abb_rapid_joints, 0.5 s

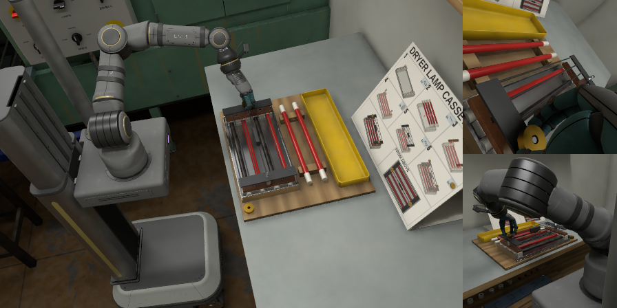R joints 91 -59 95 100 26 65 70, 459 119 101, -1 1 -100, 37 -93 -1, 22, tips 14 23 104, 20 58 105, 5 58 105. Torso joints 521. Base. Camera 460 -816 1009, -6 63 -78, 99 -8 -13
MoveAbsJ [91.5,-59.3,94.6,100.4,25.8,65.4,70.5], vmax, fine, tool0;
g_MoveTo 22.4;
Set_thumb [13.9,22.6,104.2];
Set_index [20.1,57.6,105.2];
Set_middle [5.5,57.6,105.1];
Set_torso [520.5];
Set_base [0.0,0.0,0.0];

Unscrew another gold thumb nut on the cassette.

MoveAbsJ [83.3,-10.6,97.8,125.4,8.4,17.3,6.4], vmax, fine, tool0;
g_MoveTo 7.4;
Set_thumb [13.8,36.3,99.8];
Set_index [19.2,50.7,103.3];
Set_middle [5.4,50.6,102.5];
Set_base [0.2,-0.1,0.0];
